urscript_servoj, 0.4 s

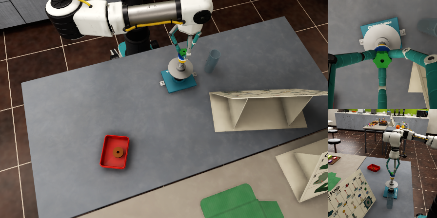R joints 100 22 -86 92 -83 96 -150, 488 23 1035, 0 0 -100, 77 64 0, 24, tips 0 -18 200, 16 9 200, -16 10 200. Torso joints 344. Base. Camera 934 -310 1791, -32 19 -93, 43 90 4
servoj([1.7476, 0.3912, -1.5031, 1.6050, -1.4444, 1.6830, -2.6162])
rq_move(220)
set_thumb([0.000, -0.018, 0.200])
set_index([0.016, 0.009, 0.200])
set_middle([-0.016, 0.010, 0.200])
set_torso([0.344])
set_base([0.000, 0.000, 0.0000])

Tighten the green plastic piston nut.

servoj([1.7766, 0.3927, -1.5452, 1.6041, -1.4180, 1.6503, -1.9311])
rq_move(244)
set_thumb([0.000, -0.011, 0.196])
set_index([0.005, 0.003, 0.195])
set_middle([-0.006, 0.003, 0.195])
set_base([0.000, 0.000, 0.0001])
